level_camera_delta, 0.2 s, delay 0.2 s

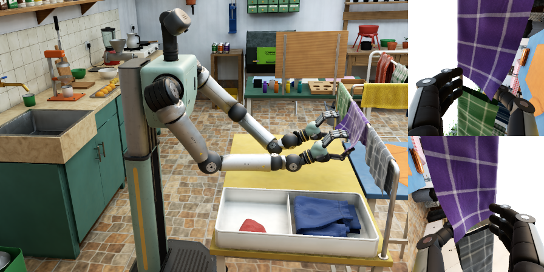R 555 637 1458, 88 -45 -17, -44 -89 8, 50, tips 0 -35 145, 23 33 147, 0 33 147, -23 33 147. L 588 634 1685, 88 -45 -16, 44 89 -7, 50, tips 0 35 145, 23 -33 146, 0 -33 146, -23 -33 147. Base. Camera 869, -1 37 93, 100 4 0

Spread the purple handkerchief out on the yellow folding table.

R502503499500500502486t500507500i500492500m500492500r500492500 L503504499500500502485t500491500i500508500m500508500r500508500 B500500500
